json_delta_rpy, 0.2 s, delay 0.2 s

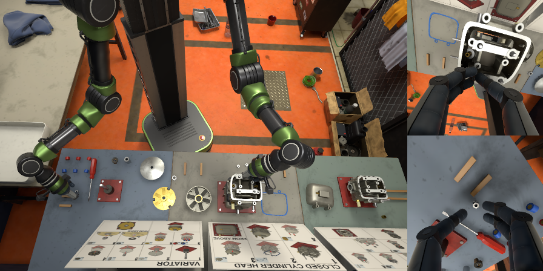R 324 -618 50, 0 0 -100, -94 -33 0, 25, tips 0 -22 145, 12 20 147, -12 20 147. L 662 38 251, 0 0 -100, -37 -93 0, 0, tips 0 9 146, 12 -5 145, -12 -8 146. Base. Camera 740 -253 1080, -34 23 -91, 48 88 4

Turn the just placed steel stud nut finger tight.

{"right": {"grip": 0.21}, "left": {"grip": 0.14, "thumb": {"thumb_x": 0.0, "thumb_y": 11.4, "thumb_z": 1.5}, "index": {"index_x": 0.0, "index_y": -8.1, "index_z": 0.9}, "middle": {"middle_x": 0.0, "middle_y": -7.9, "middle_z": 0.7}}}
